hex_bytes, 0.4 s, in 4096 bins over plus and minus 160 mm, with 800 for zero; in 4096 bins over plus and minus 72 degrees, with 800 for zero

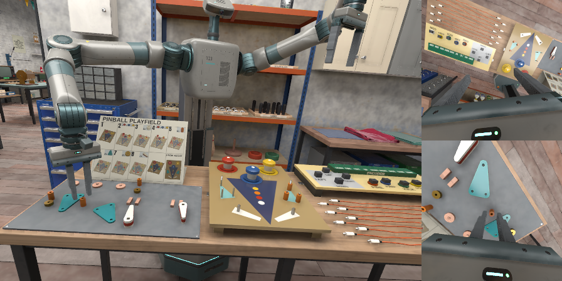R -398 404 607, 0 100 0, -72 0 -69, 30. L 481 -82 838, 0 100 0, -87 0 -49, 128. Base. Camera 452, 2 30 95, 100 -7 0

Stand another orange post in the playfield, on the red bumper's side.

8097F6852800800800C4A800800800800800800000800800800
